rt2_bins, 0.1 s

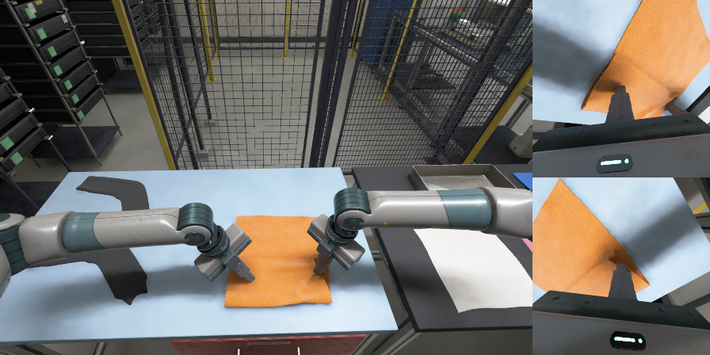R 472 -161 876, 0 12 -99, -79 -61 -8, 0. L 462 32 871, 0 -38 -92, 62 -73 30, 0. Base. Camera 137 -3 1545, 73 -3 -69, -4 -100 0

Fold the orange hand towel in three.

0 134 125 138 128 128 128 254 131 129 133 128 128 128 255 128 128 128
